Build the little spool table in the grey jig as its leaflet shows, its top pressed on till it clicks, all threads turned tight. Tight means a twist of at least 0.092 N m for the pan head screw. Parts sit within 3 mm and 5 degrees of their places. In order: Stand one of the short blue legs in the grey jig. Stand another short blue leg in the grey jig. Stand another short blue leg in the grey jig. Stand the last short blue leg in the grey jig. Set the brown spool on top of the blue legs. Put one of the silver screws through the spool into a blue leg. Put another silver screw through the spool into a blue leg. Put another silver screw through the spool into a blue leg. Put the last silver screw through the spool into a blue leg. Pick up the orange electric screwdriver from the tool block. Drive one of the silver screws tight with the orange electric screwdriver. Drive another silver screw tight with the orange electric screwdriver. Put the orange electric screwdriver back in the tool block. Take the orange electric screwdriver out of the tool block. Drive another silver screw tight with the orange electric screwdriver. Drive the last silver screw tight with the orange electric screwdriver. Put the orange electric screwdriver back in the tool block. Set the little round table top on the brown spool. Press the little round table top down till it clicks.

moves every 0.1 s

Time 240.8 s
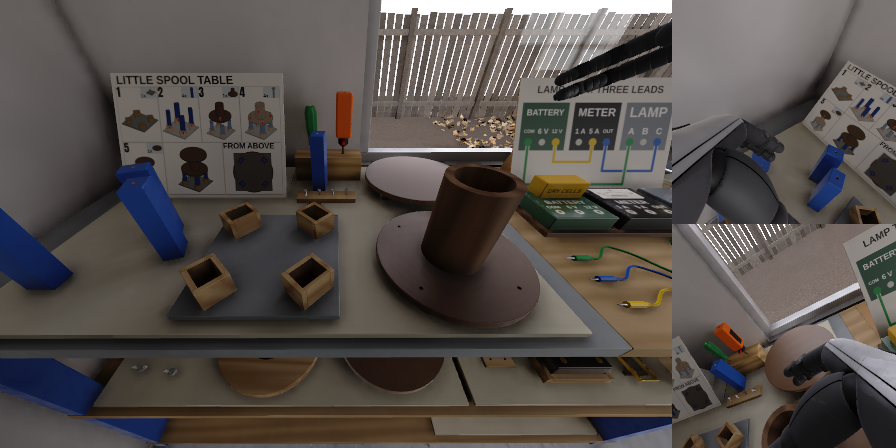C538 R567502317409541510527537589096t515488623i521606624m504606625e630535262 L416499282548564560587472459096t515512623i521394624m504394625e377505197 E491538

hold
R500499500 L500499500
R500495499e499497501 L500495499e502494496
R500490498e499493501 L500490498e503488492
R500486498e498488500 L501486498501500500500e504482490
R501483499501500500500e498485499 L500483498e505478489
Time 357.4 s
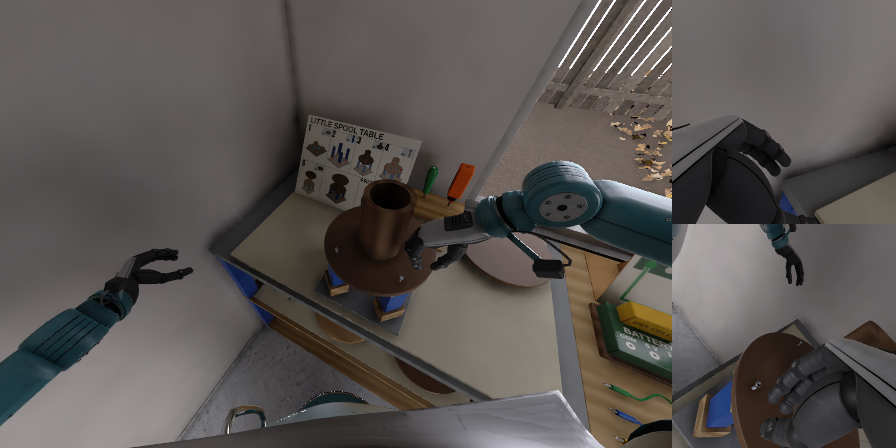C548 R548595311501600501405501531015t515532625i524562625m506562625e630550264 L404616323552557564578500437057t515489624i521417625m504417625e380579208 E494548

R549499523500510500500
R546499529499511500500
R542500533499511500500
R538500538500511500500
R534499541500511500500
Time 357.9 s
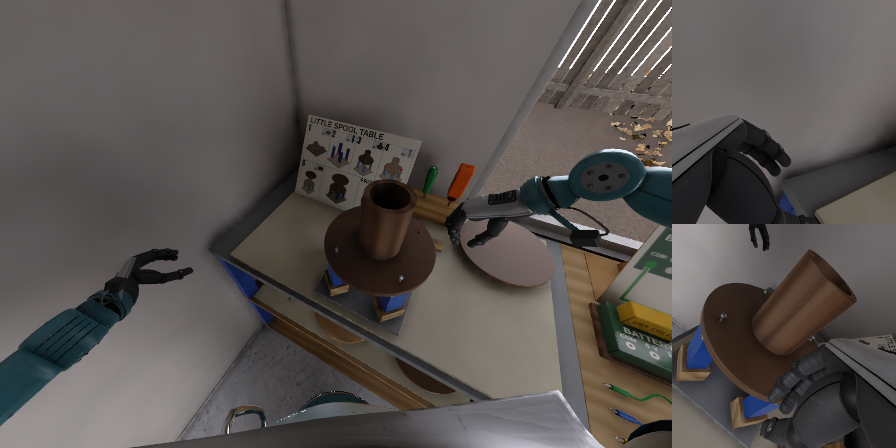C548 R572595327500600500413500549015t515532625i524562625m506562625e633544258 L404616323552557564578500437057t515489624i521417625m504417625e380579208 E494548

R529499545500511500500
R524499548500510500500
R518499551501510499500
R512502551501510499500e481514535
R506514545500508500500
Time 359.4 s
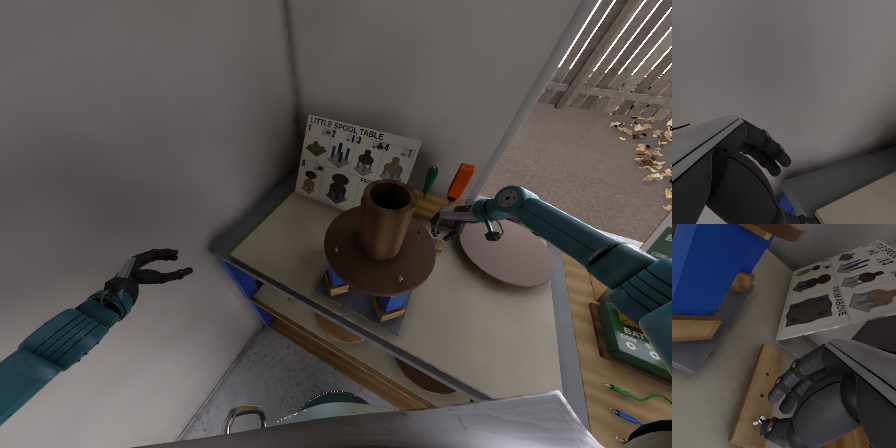C548 R584638363500600500427500568015t515532625i524562625m506562625e612572280 L404616323551557564578500437057t515489624i521417625m504417625e380579208 E494548

R500504500
hold
hold
R499506500
R500511500
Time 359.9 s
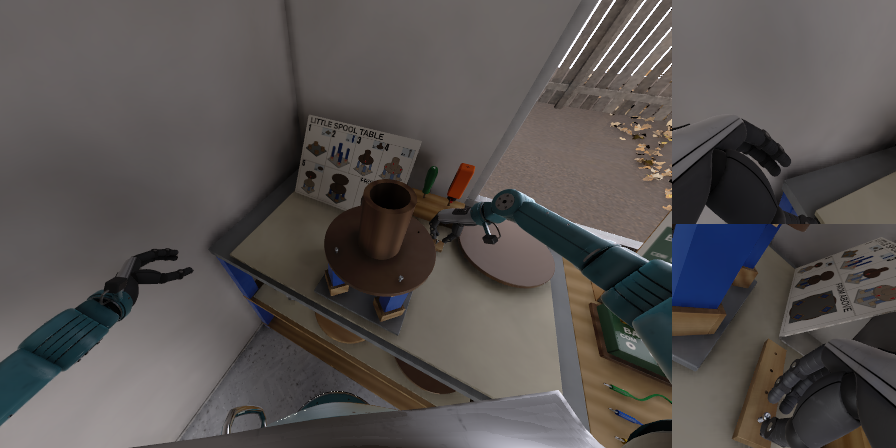C548 R584640363500600500427500568015t515532625i524562625m506562625e612572280 L404616323552557564578500437057t515489624i521417625m504417625e380579208 E494548

R500513500
R500511500t500505499i500497500m500498500
R499507500t500507499i500495500m500496500
Rm500496500
Rt500504500i499495500m500496500
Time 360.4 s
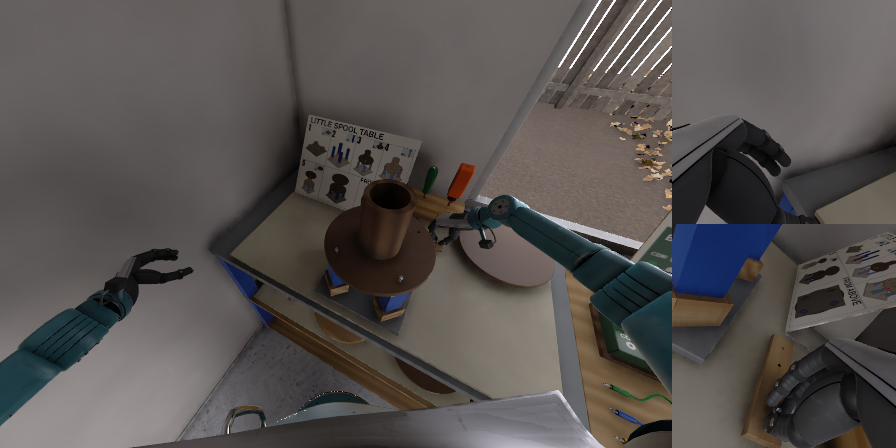C548 R584644363500600500427500568005t515538624i524558625m506558625e610575281 L404616323552557564578500437057t515489624i521417625m504417625e380579208 E494548

Rt500503500i500495500m500496500
Rt500503500i500495500m500496500
Rt500499500i500496500m500500501
Rt500500499i499500500m500501500
R500499500m500501499
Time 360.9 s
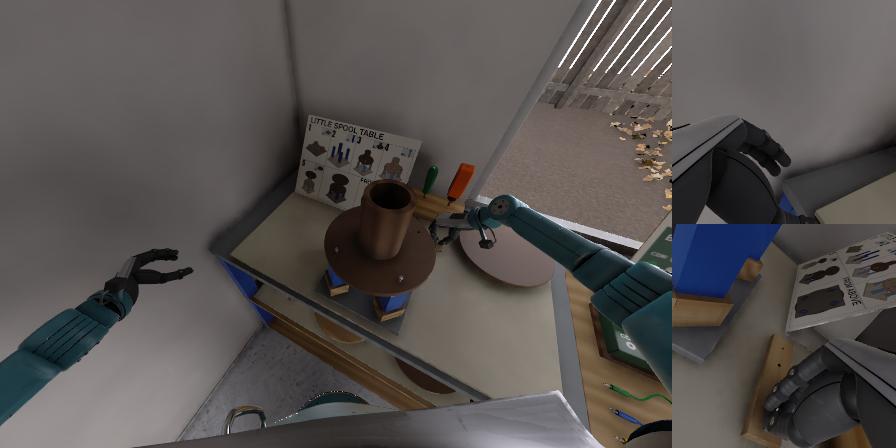C548 R584644363500600500427500568003t515538624i524554626m506557626e610575281 L404616323552557564578500437057t515489624i521417625m504417625e380579208 E494548

R500495500t500503499i499499499m500498499e503494500
R500489500t500502500
R501482500
R500476500t500502500i500499500m500499500
R499464500
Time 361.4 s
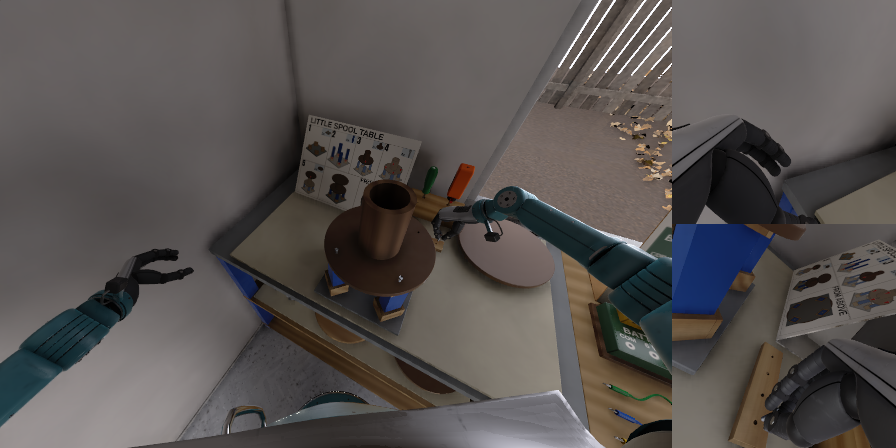C548 R584636363500600500427500568002t515538624i524554626m506556625e613571280 L404617324552557564578500437057t515489624i521417625m504417625e380579208 E494548

R496453498500501500500
R493447495500503501500
R491445494500505501500
R488446492500506500500
R485447490499507500500
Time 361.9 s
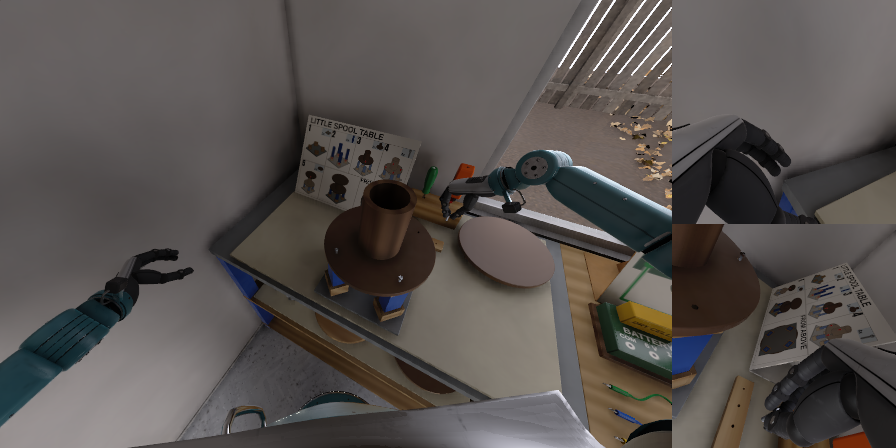C548 R579608360500600501433500574002t515538624i524554626m506556626e621560276 L404617324552557564578500437057t515489624i521417625m504417625e380580208 E494548

R480449487499509500500
R475454484500512500500e508481496
R466470478500516501500
R459487473499520501500
R457502472499521501500
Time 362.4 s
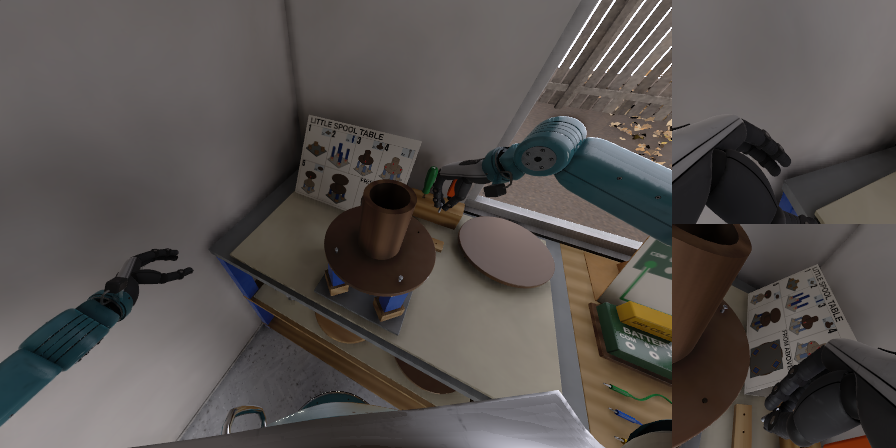C548 R565591350501600500452500588002t515538624i524554626m506556626e624553275 L404616324552557564578500437057t515489624i521417625m504417625e380579208 E494548

R460511474499519501500
R472517482500513501500
R485517491500507500500
R495512497
hold
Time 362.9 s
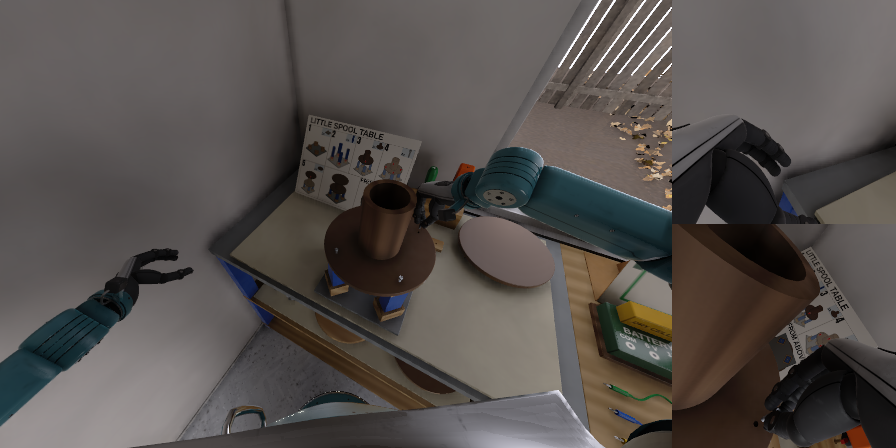C548 R552598342500600500471500596002t515538624i524554626m506556626e620558278 L404616323551557564578500437057t515489624i521417625m504417625e380579208 E494548

hold
hold
R500503498
R500506496
R500506497
R500504500
